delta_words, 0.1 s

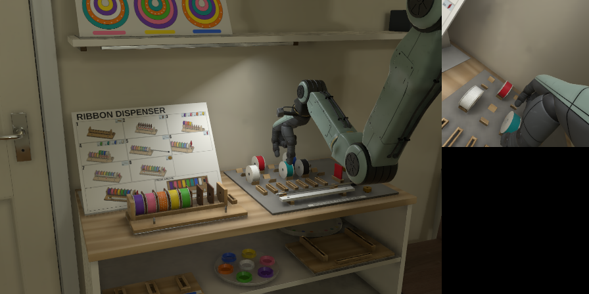R 206 451 1445, 0 100 -1, -35 0 94, 42, tips 19 14 149, 20 98 150, 8 52 89, -14 48 80. Base. Camera 542, 0 28 96, 100 0 0

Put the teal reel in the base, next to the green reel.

R right 13 away 15 tipaway 0 open 1t500500500i500500500m500500500r500500500 B500500500
